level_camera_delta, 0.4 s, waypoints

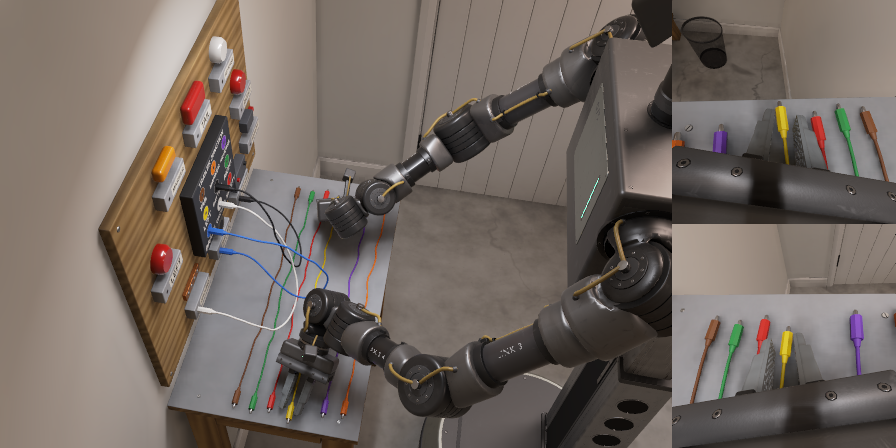R 18 1319 1138, -9 64 76, 99 1 11, 23. L -74 1320 604, -34 64 -69, -90 0 44, 23. Base. Camera 2198, 1 78 63, 100 -1 0

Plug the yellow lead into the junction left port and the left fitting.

R500505499500500500500 L500505499500500500500 B500500500
